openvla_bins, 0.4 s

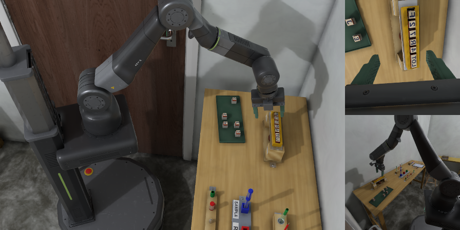R 357 -4 1398, 24 60 76, 96 -5 -26, 79. Base. Camera 1274, -1 -62 -78

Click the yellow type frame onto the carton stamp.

79 127 130 126 159 104 184 128 128 128
